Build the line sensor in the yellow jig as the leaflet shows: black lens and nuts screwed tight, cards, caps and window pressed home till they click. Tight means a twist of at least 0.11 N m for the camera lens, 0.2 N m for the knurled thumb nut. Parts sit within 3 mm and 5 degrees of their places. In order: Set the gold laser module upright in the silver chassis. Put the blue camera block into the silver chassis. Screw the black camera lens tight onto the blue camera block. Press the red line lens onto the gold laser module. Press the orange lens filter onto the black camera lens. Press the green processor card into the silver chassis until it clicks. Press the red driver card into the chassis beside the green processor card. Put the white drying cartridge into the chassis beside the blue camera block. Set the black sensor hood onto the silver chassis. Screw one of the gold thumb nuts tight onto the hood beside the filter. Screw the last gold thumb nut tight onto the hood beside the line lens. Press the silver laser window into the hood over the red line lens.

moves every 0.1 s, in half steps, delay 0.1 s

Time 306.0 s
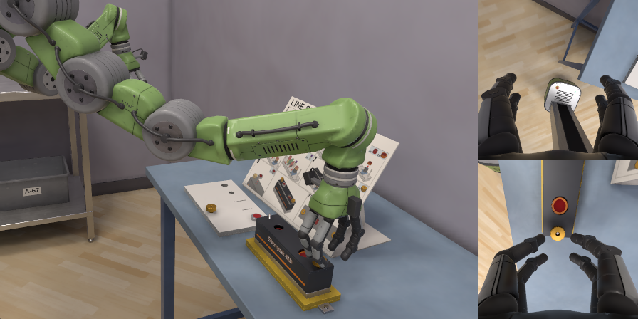C522 R550623436500600500585500553039t518473646i518527647m482526646r482473646e475572452 L421605623521598500569485430126t518574647i518426647m482426647r482574647e371577563

R467484547500466500500
R450492573500456500500
R441500582500450500500
R441504585500448500500
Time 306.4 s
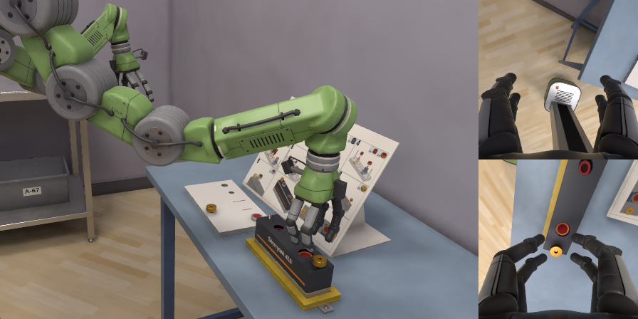C522 R543621448501600500567500574041t518472646i518528647m482528646r482472646e469576457 L421605622521598500569485430126t518574647i518426647m482426647r482574647e371577563

R440508588501442502500
R439510591499432503500
R437510592499426503500
R437508592501424502500
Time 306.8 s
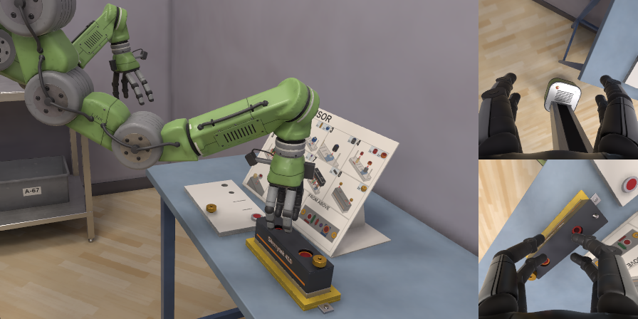C522 R530623467501600499527500596041t518472646i518528647m482528646r482472646e457583466 L421605623521598500569485430126t518574647i518426647m482426647r482574647e371577563

R437508592501424502500
R439508591501424502500
R437510592501422502500
R439510591501424502500
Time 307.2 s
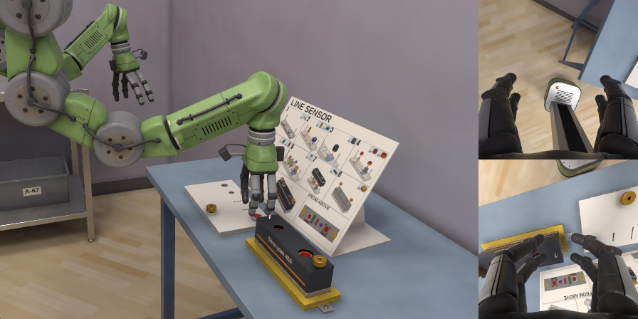C522 R517624486501600500471500596041t518472646i518528647m482528646r482472646e445585472 L421605623521598500569485430126t518574647i518426647m482426647r482574647e372577563

R439508591499426503500
R438508589501430502500
R439510586501440502500
R442514584501446502500
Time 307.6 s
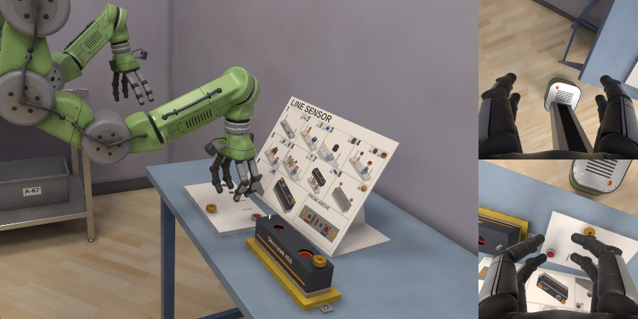C522 R504626506500600500426501567041t518472646i518528647m482528646r482472646e437586476 L421605623521598500569485430126t518574647i518426647m482426647r482574647e372577564

R449522576501448502500
R455530563503448501500
R474536538503462501500
R489534513503482501500
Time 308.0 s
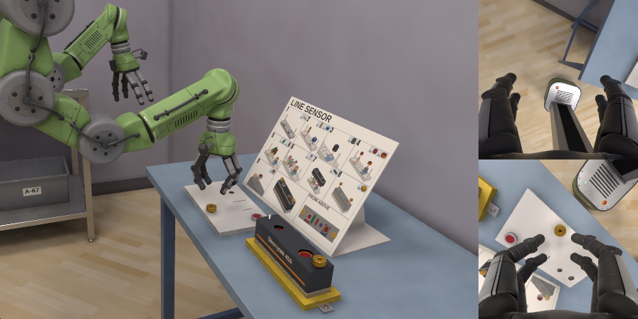C522 R493632521500600500406500534041t518472646i518528647m482528646r482472646e432588480 L421605623521598500569485430126t518574647i518426647m482426647r482574647e372577564

R498520501502494499500
R498508497
hold
hold
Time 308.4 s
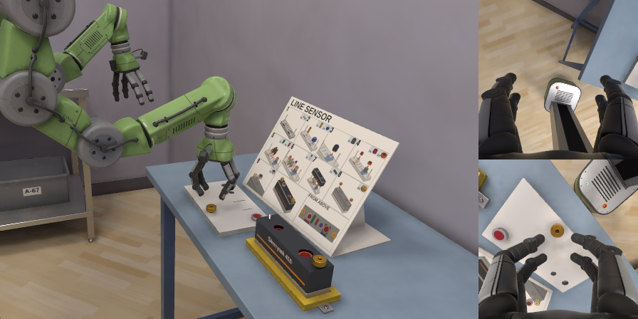C522 R493636522500600500404500529041t518472646i518528647m482528646r482472646e431590480 L421605623521598500569485430126t518574647i518426647m482426647r482574647e372577564

hold
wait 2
R502500496
hold
hold
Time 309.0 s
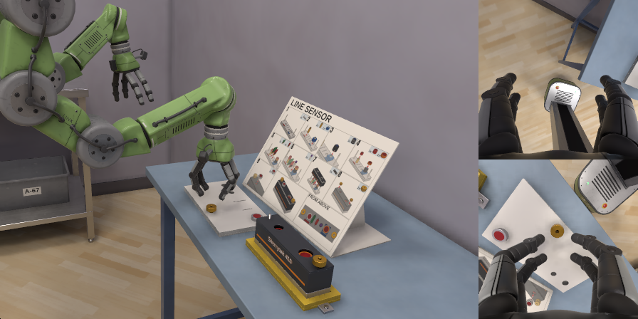C522 R493636522500600500404500530041t518472646i518528647m482528646r482472646e431590479 L421605623522598500569485430126t518574647i518426647m482426647r482574647e372577564

hold
R499520498
R501540497
R501542497
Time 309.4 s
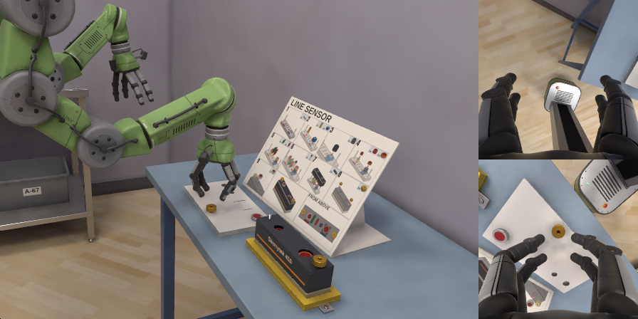C522 R493638522500600500404500530041t518472646i518528647m482528646r482472646e431591479 L421605623522598500569485430126t518574647i518426647m482426647r482574647e372577564

R501532497
R498520497
R498506497500500500500
hold
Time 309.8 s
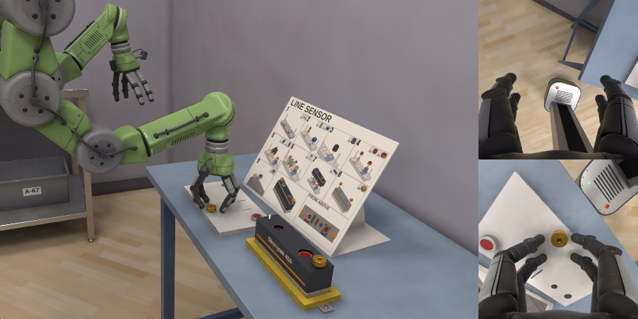C522 R494645522500600500404500530041t518472646i518528647m482528646r482472646e430593479 L421605623521598500569485430126t518574647i518426647m482426647r482574647e372577564

hold
hold
Rt500505500i500495500m500496500r500504500
hold
Rt500505500i500495500m500496500
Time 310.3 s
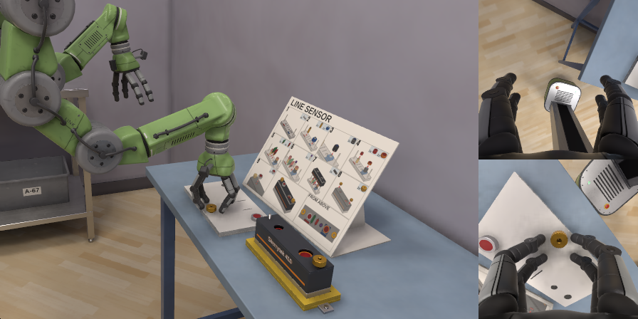C522 R494645521500600500404500530036t518475646i518526647m482527646r482474646e430593479 L421605623522598500569485430126t518574647i518426647m482426647r482574647e372577564

Rt500505500i500495500m500496500r500504500
Rt500505500i500495500m500496500
Rt500505500i500495500m500496500r500504500
Rt500505500i500498500m500496500r500504500
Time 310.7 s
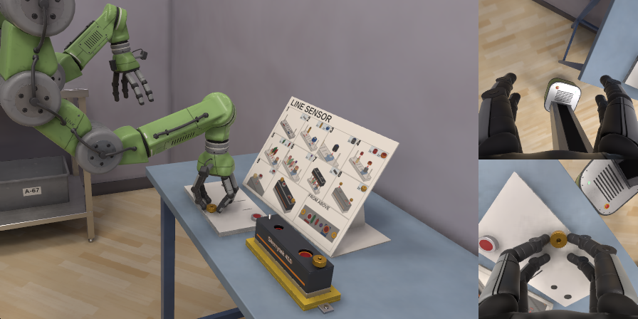C522 R494645521500600500404500530024t518481647i518521647m482521646r482479646e430593479 L421605623522598500569485430126t518574647i518426647m482426647r482574647e372577564

Rt500499500i500500499m500496501r500504501
Rm500496501r500504501
Rm500495500r500504500
Rm500494500r500506500
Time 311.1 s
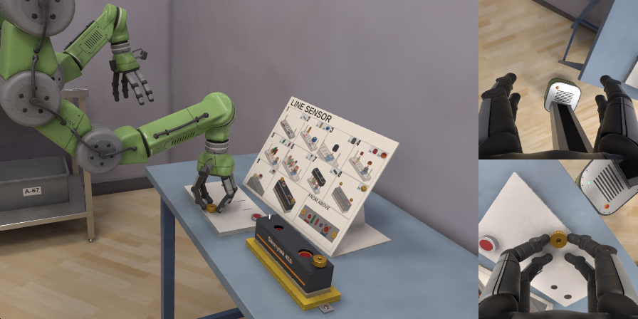C522 R494645521500600500404500530026t518480647i518521646m482517647r482483647e430593479 L421605623522598500569485430126t518574647i518426647m482426647r482574647e372577564

Ri500501501m500494500r500506500
Rm500494500r500505500
Rm500494500r500506500
Rm500494500r500506500
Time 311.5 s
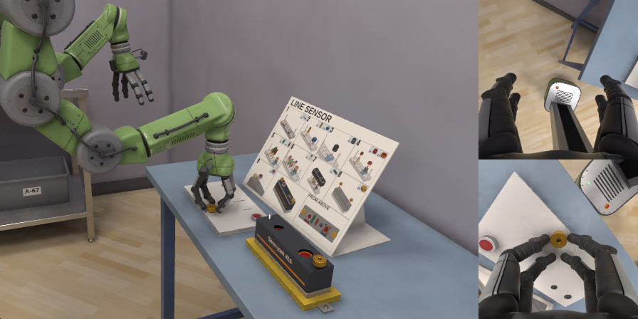C522 R494645521500600500404500530027t518480647i518522647m482510647r482489647e430593479 L421605623522598500569485430126t518574647i518426647m482426647r482574647e372577564

Rm500495500r500506500
Rt500506498i500490497m500492496r500507496
Rt500516494i500476491m500479488r500520488
Rt500501499i500497499m500495498r500504498
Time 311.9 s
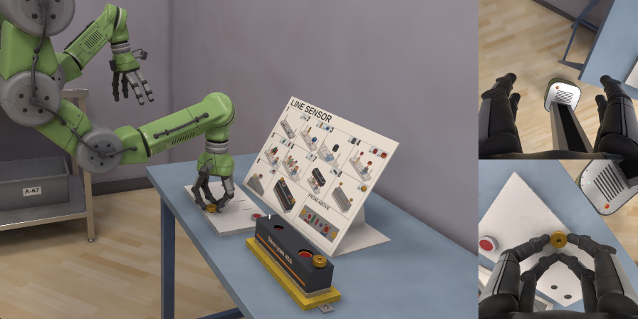C522 R494645521500600500404500530023t518481646i518520646m482506647r482494646e430593479 L421605623522598500569485430126t518574647i518426647m482426647r482574647e372577564

Rt500510496i500486494m500484492r500517492
Rt500519492i500473488m500472483r500528484
Rt500525489i500467483m500466477r500534478
R499492498t500523489m500466477
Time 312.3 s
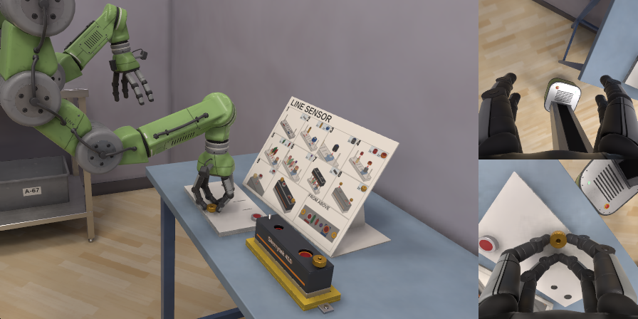C522 R494645521500600500404500530020t518483646i518518646m482505646r482495646e430593479 L421605623522598500569485430126t518574647i518426647m482426647r482574647e372577564

R497480499r500533478
R497474499
R499474498
R499478498
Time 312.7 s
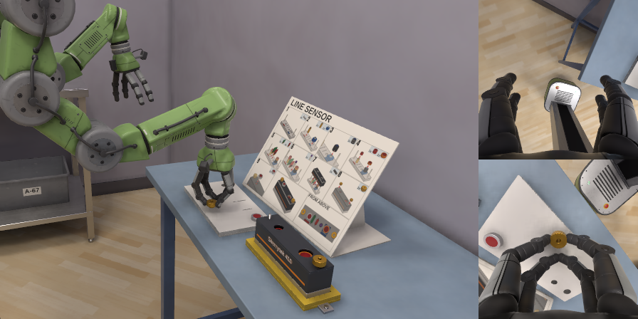C522 R494641522500600500405500530019t518483646i518518646m482505646r482495646e430592479 L421605623521598500569485430126t518574647i518426647m482426647r482574647e372577564

hold
hold
hold
R499498498
hold
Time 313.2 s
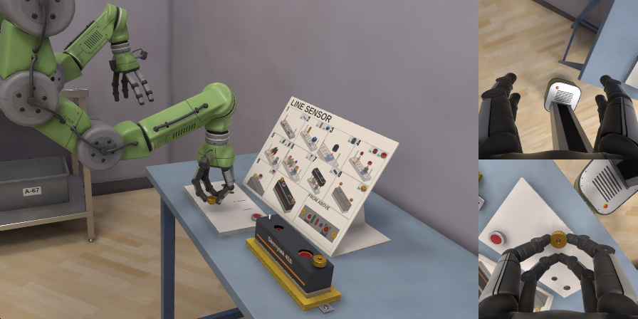C522 R494639522500600500404500530019t518483646i518518646m482505646r482495646e431591479 L421605623521598500569485430126t518574647i518426647m482426647r482574647e372577564

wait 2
R516488479500490500500
R534476459500478500500
R550468443500466500500
R560464433500456500500
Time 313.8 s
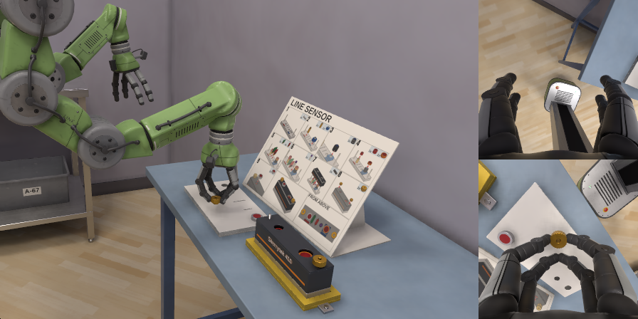C522 R497637518500600500402500522019t518483646i518518646m482505646r482495646e433590479 L421605623522598500569485430126t518574647i518426647m482426647r482574647e372577564

R563460429500448500500
R563460429500446500500
R559462431499454498500
R557464435499460498500
